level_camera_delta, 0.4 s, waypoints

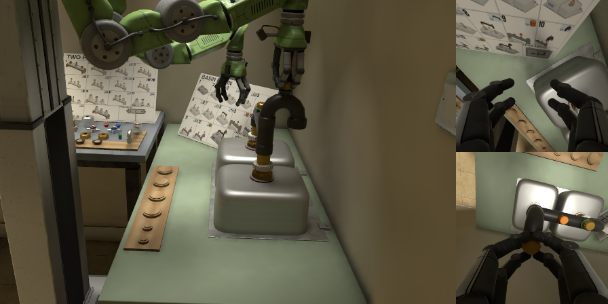R 165 229 1045, 0 100 0, -24 0 97, 2, tips 19 -10 145, 18 8 146, -18 8 145, -18 -9 146. L 35 394 1458, 0 100 0, 84 0 -55, 58, tips 19 37 146, 18 -37 146, -18 -37 147, -18 37 147. Base. Camera 637, 2 38 92, 100 -5 0

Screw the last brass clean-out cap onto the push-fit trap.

R501501500500603500498t499505498i500489495m500491496r500512495 L500500500500500500499t500500500i500500500m500499500r500500500 B500500500
